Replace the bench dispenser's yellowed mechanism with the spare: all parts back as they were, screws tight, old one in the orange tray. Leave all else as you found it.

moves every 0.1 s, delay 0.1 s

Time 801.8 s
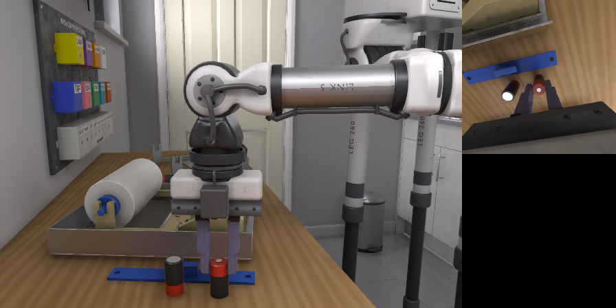C510 R498559367500600500600500493028e588498360

hold
hold
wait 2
R500488500
R500475500
R499461503
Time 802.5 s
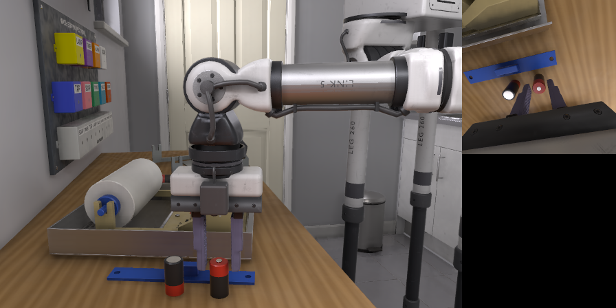C510 R498555367500600500600500493033e588496360

R498454509e495479500
R494457523e489481500
R491468537e484485499
R489482548
R488492552
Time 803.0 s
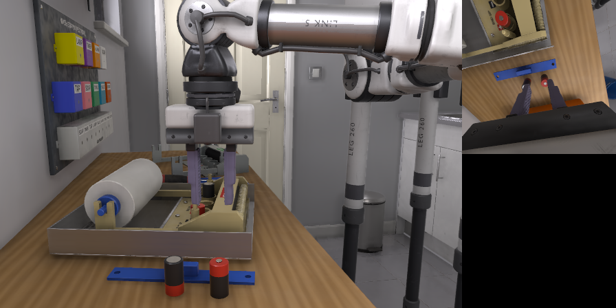C510 R495537381500600500600500493033e582487359

R488500554
R487502553
R488508551
R490514545
R493520531
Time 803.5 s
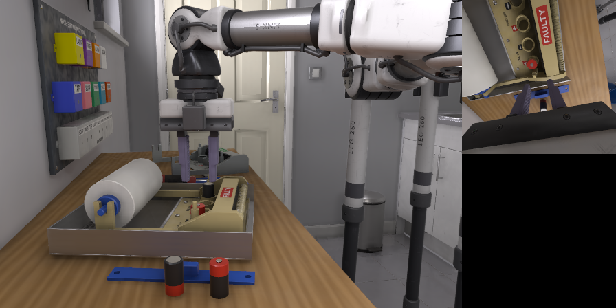C510 R488539407500600500600500493033e565485360

R497523516
R499516505
hold
hold
hold
R500506499
